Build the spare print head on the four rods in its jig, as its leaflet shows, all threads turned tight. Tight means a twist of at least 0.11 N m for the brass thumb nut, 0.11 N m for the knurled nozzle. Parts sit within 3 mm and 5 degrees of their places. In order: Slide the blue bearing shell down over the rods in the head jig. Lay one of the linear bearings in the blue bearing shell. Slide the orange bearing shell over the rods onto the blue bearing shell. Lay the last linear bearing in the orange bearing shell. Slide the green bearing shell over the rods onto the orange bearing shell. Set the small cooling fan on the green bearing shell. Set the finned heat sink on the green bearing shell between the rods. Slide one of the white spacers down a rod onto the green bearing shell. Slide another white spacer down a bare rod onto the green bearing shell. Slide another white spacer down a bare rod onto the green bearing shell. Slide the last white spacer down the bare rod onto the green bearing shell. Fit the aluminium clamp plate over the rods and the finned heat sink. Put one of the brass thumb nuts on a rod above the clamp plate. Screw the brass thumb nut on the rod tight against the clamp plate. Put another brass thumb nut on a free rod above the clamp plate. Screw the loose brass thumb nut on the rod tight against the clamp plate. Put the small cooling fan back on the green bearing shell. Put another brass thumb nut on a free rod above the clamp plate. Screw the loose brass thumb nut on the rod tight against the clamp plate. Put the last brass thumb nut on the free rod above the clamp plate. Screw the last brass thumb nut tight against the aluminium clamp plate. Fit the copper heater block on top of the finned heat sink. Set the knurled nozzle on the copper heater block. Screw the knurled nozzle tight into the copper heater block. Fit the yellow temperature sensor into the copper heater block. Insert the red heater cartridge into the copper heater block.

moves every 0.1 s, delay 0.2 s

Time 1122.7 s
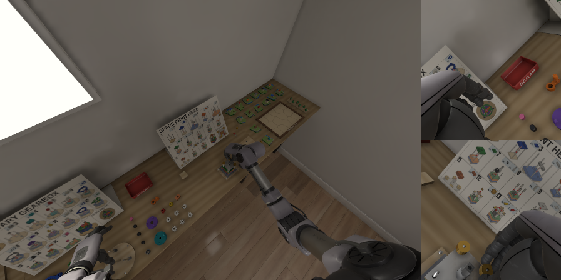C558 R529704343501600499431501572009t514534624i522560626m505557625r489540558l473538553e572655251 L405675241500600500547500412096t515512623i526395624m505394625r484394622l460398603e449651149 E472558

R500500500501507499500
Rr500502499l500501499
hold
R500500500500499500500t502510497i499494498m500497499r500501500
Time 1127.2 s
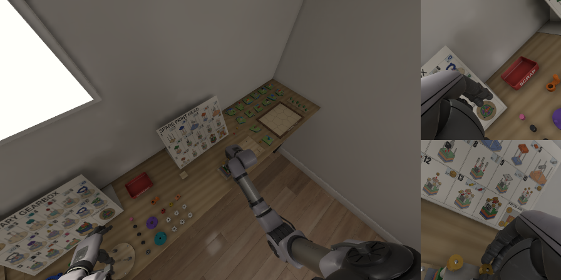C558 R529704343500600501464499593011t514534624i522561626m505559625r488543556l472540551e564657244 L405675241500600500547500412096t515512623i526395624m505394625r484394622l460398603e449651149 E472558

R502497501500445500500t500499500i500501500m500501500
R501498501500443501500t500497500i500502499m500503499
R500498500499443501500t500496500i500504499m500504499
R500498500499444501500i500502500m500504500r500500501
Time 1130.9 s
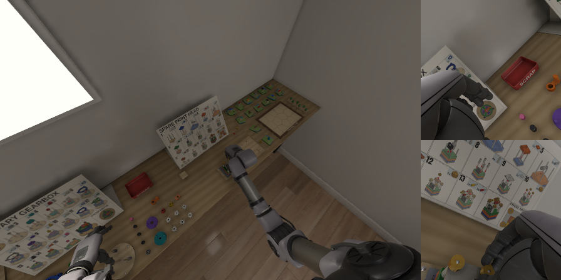C558 R529704343500600500462500593011t515534624i522559626m505560626r488542556l472539551e564657244 L405675241500600500547500412096t515512623i526395624m505394625r484394622l460398603e449651149 E472558

R501497501499443500500t500499500i500501500m500501500
R501498501499442501500t500496500i500503500m500504500
R500498501499442501500i500503499
R500500501499443501500t500498500r500500501l500500501
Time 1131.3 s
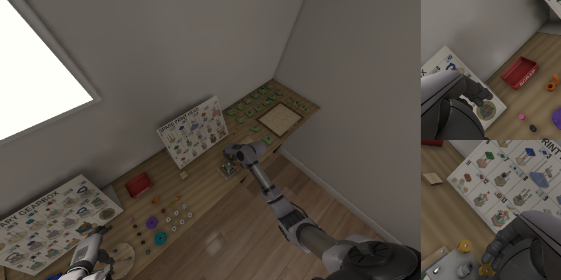C558 R529703343501600501412501548014t515532624i522562626m505561625r488542556l472539551e575653257 L405675241500600500547500412096t515512623i526395624m505394625r484394622l460398603e449651149 E472558

R500502501499442501500i500502500r500499505l500499504
R501502500499455501500r500498506l500499504
R500500500499478500500r500498506l500499505
Rr500499505l500499504
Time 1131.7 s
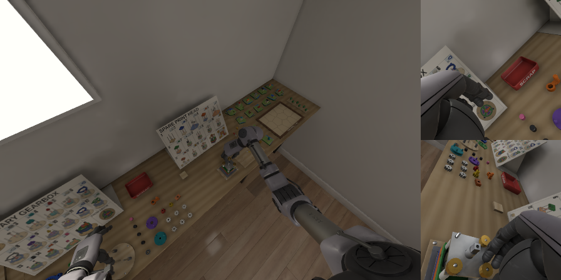C558 R529704344500600501406501466021t515529624i522565625m505565625r488542558l473539553e568644277 L405675241500600500547500412096t515512623i526395624m505394625r484394622l460398603e449651149 E472558

Rt500499500l500499503
Rl500500502
Rt500503500i500496500m500497500r500500501
Rt500504500i499495500m500495500l500500501
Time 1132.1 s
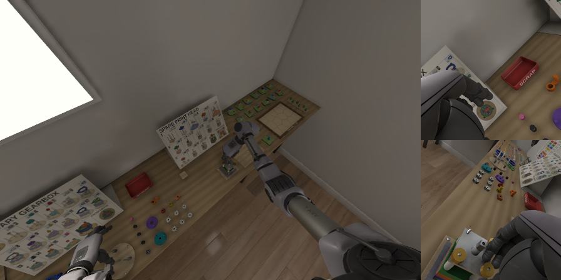C558 R529704344500600501414500448021t515529624i522566625m505565625r489540565l473538558e564641282 L405675241500600500547500412096t515512623i526395624m505394625r484394622l460398603e449651149 E472558

Rt500504500i499494500m500495500
Rt500504500m500495500
Rt500504500i500500499m500495500
R500500500t500501499i500497499m500499499
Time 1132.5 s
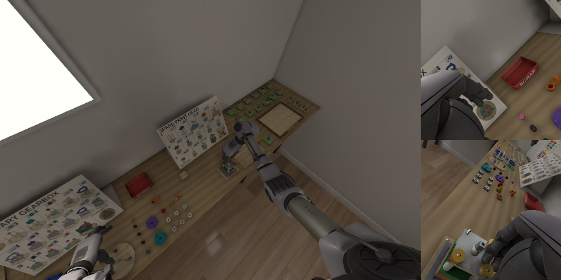C558 R529704343500600500414500449013t515532624i522561626m505560625r489540566l473538560e564641282 L405675241500600500547500412096t515512623i526395624m505394625r484394622l460398603e449651149 E472558

Rt501506498i500494498m500498498r500501499l500500499
Rt501508497i499493498m500496497r500500497l500500497
R500499500500513500500
R499499499500537500500m500497499r500500497l500500497
R500499498500554500500t501509497m500497499r500500497
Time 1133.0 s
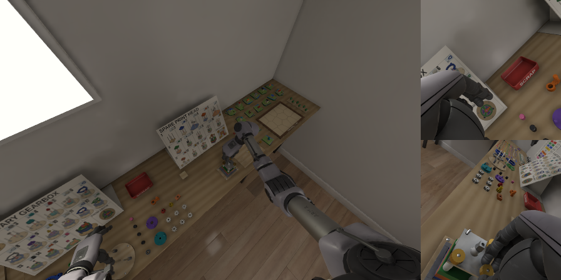C558 R529704343500600500414500449011t515533624i522560625m505559625r489540565l473538558e564641282 L405675241500600500547500412096t515512623i526395624m505394625r484394622l460398603e449651149 E472558

R500499498500559501500t502510497i499494498r500500497l500500498
R499498500501560501500t502511497i499493498m500496498r500500497l500500498
R498498500501562500500t502512497m500495498r500501497l500501498
R498499500501561500500l500501498
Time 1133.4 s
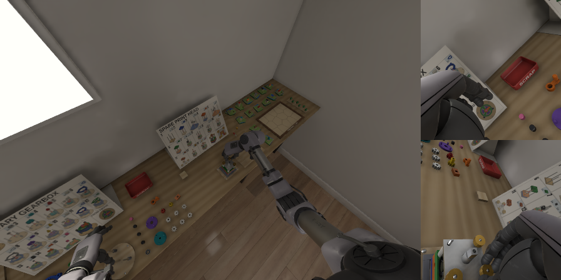C558 R529704343501600500401501513010t514534624i522560625m505558625r489540561l473538555e575650266 L405675241500600500547500412096t515512623i526395624m505394625r484394622l460398603e449651149 E472558

R499500500501561500500i499492498r500501498l500501498
R499500500502548500500
R499500500502525500500
Rt503512496r500501499l500501499
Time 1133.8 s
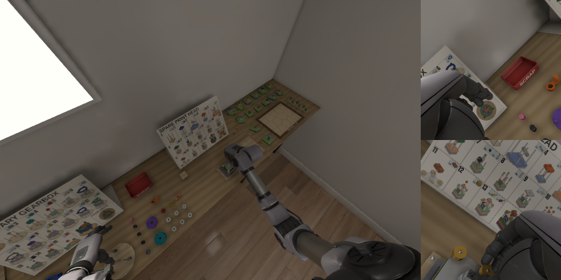C558 R529704343500600499448501585010t514534624i522560626m505558624r488541557l473539553e568656247 L405675241500600500547500412096t515512623i526395624m505394625r484394622l460398603e449651149 E472558

hold
hold
R499500500500494499500t501506498i500496498m500498499
R500499500500485500500t499500500i500499500m500500501
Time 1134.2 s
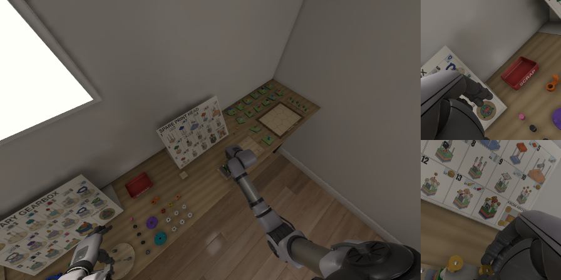C558 R529704343500600501467499595010t515534624i522559626m505558624r488542556l472539551e563657243 L405675241500600500547500412096t515512623i526395624m505394625r484394622l460398603e449651149 E472558

R500498500499469500500t500499500i500501500m500501500
R501498500499453500500
R501498500500445500500t500499500i500500499m500501499
R502498500500443501500t500499500i500501500m500501500
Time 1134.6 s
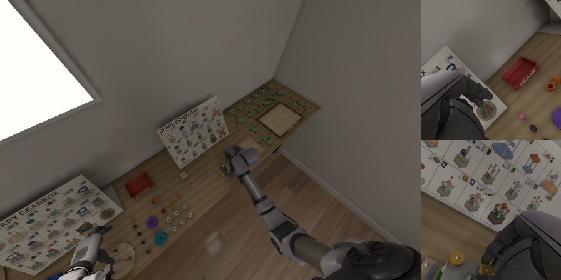C558 R529704343501600500446500584012t515533624i522561626m505559625r488542556l472540551e568656247 L405675240500600500547500412096t515512623i526395624m505394625r484394622l460398603e449651149 E472558

R501498500499443501500t500496500i500504500m500505500
R500498501499443501500
R500501501499443501500t500498500r500499501l500499501
R501503501499447501500r500499505l500499504
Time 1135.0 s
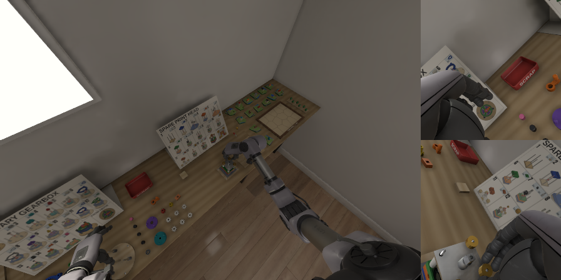C558 R529703343501600501402501518017t515531624i522563626m505562625r488542556l472540551e576650264 L405675241500600500547500412096t515512623i526395624m505394625r484394622l460398603e449651149 E472558

R500501501499465500500r500498506l500499504
Rr500498506l500499505
Rr500499505l500499504
Rl500499503
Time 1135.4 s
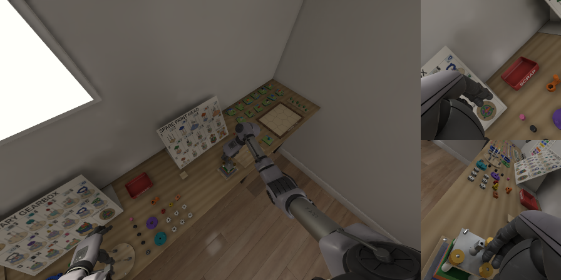C558 R529704344499600501412500453021t515529624i522566626m505565625r488541559l473539554e564642281 L405675241500600500547500412096t515512623i526395624m505394625r484394622l460398603e449651149 E472558

R500500500500500500500t500501500i500496499r500501502l500500502
R500500500t500504500i499493499m500496500
Rm500496501r500500501l500500501
Rt500504500i500501500m500496500
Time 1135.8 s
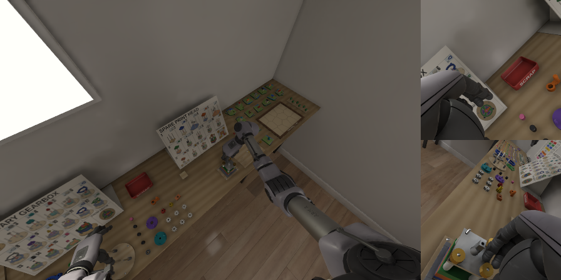C558 R529704343500600500414500448021t515529624i522565626m505565625r489540565l473538559e564641282 L405675241500600500547500412096t515512623i526395624m505394625r484394622l460398603e449651149 E472558

Rt500504500i500502500m500495500
Rt500499500m500495500
Rt501501500i500499500m500499500
Rt501507498i500496499m500498498r500500499l500500499
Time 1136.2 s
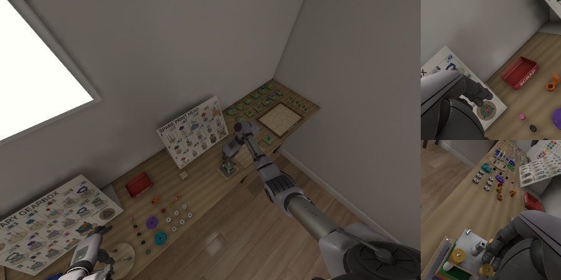C558 R529704343500600500414500448013t515533624i522563625m505560625r489540566l473538560e564641282 L405675241500600500547500412096t515512623i526395624m505394625r484394622l460398603e449651149 E472558

Rt501513496i499494498m500496497r500500497l500500497
Rt500509497i500496499m500496498
R500500500500504500500i500496499r500500497l500500497
R499499499500525500500r500500497
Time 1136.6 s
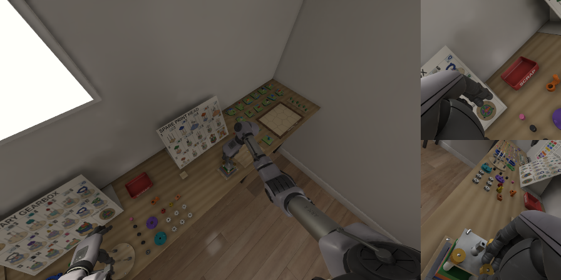C558 R529704343500600500414500448011t515535624i522561625m505559625r489540564l473538558e564641282 L405675241500600500547500412096t515512623i526395624m505394625r484394622l460398603e449651149 E472558

R499499498500547500500t501508498r500500497l500500498
R500499497500558500500i500496499m500495498r500500497l500500498
R499499499501559501500t502510498i500495499r500501497l500501498
R498499500501561501500t503511496m500494497r500501497l500501498
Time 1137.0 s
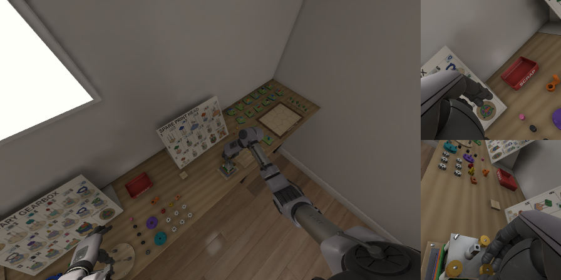C558 R529704343501600500400501492010t514534624i522561625m505559625r489540560l473538555e571646273 L405675240500600500547500412096t515512623i526395624m505394625r484394622l460398603e449651149 E472558

R499499500501561500500t503512496i500494498l500501498
R498500500501561500500r500501498l500501498
R498501500501558500500m500495498
R499500500502537500500r500501499l500501499
